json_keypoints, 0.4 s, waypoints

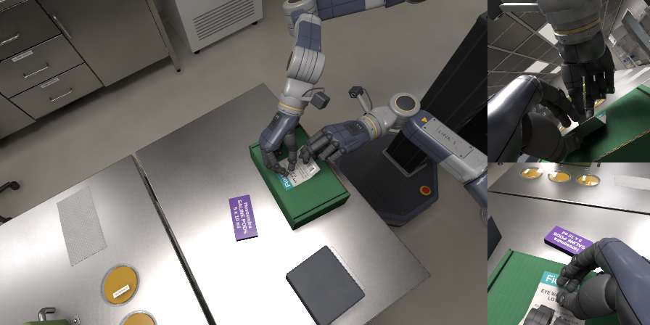R 624 -10 993, 1 53 -85, 99 -13 -7, 4, tips 15 37 125, 24 56 125, 6 56 125, -10 41 66, -21 40 59. L 568 -1 1003, 77 -6 -63, -63 7 -78, 12, tips 16 -32 124, 24 -59 125, 7 -59 125, -10 -42 57, -22 -41 52. Base. Camera 808 223 1617, -15 -43 -89, -85 51 -11
{"right": {"points": [623.0, -74.1, 1094.4, 612.3, -8.5, 993.8, 635.7, -11.5, 992.2], "thumb": [14.9, 37.3, 124.5], "index": [24.0, 55.8, 125.4], "middle": [6.5, 56.1, 124.9], "ring": [-9.6, 40.5, 65.8], "little": [-21.0, 39.6, 59.3]}, "left": {"points": [475.3, 6.5, 1078.3, 558.1, 0.6, 990.2, 578.3, -1.8, 1015.1], "thumb": [15.5, -32.0, 124.3], "index": [23.9, -59.0, 125.0], "middle": [7.0, -59.2, 125.4], "ring": [-10.0, -42.1, 57.5], "little": [-22.0, -40.7, 52.4]}, "base": [0.0, 0.0, 0.000]}

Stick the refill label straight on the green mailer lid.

{"right": {"points": [622.8, -74.6, 1086.8, 612.1, -9.1, 986.1, 635.6, -12.1, 984.5], "thumb": [14.9, 37.6, 123.8], "index": [23.5, 55.3, 124.9], "middle": [6.5, 56.3, 125.3], "ring": [-9.7, 40.5, 65.4], "little": [-21.7, 39.6, 59.4]}, "left": {"points": [475.4, 6.9, 1079.2, 554.2, 1.4, 986.1, 582.4, -1.9, 1021.0], "thumb": [14.5, -23.5, 124.3], "index": [24.0, -63.2, 125.1], "middle": [6.0, -63.3, 125.4], "ring": [-10.0, -40.9, 63.2], "little": [-21.0, -39.4, 57.2]}, "base": [0.1, 0.0, 0.000]}
